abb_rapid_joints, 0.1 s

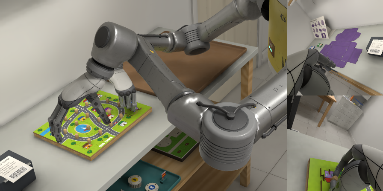R joints 30 39 -18 94 87 -99 -71, 573 -264 830, -1 3 -100, -30 95 3, 0, tips 18 39 122, 19 63 124, 7 47 74, -11 45 66. L joints 69 56 -52 113 54 -96 78, 694 223 1111, -1 0 -100, -97 -26 1, 104, tips 9 10 133, 25 -112 135, 6 -113 135, -11 -113 131. Torso joints 731. Base. Camera 570 1200 1764, -3 -85 -52, -99 9 -10
T_ROB_R: MoveAbsJ [30.4,39.0,-17.5,94.4,86.8,-99.4,-70.7], vmax, fine, tool0;
T_ROB_R: g_MoveTo 0.0;
T_ROB_R: Set_thumb [17.8,39.3,122.0];
T_ROB_R: Set_index [19.2,63.4,123.6];
T_ROB_R: Set_middle [7.3,47.1,74.0];
T_ROB_R: Set_ring [-10.7,44.6,65.6];
T_ROB_L: MoveAbsJ [69.4,56.4,-52.4,112.7,53.5,-96.0,78.0], vmax, fine, tool0;
T_ROB_L: g_MoveTo 103.7;
T_ROB_L: Set_thumb [8.8,9.9,133.1];
T_ROB_L: Set_index [24.9,-112.4,134.9];
T_ROB_L: Set_middle [6.5,-112.6,135.3];
T_ROB_L: Set_ring [-11.3,-113.2,131.3];
Set_torso [731.5];
Set_base [0.0,0.0,0.0];

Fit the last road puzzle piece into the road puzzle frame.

T_ROB_R: MoveAbsJ [30.1,39.0,-16.9,94.4,87.1,-98.8,-71.5], vmax, fine, tool0;
T_ROB_R: Set_thumb [18.1,42.6,120.8];
T_ROB_R: Set_index [19.7,59.7,122.1];
T_ROB_R: Set_middle [7.3,47.1,74.7];
T_ROB_R: Set_ring [-10.7,44.2,66.2];
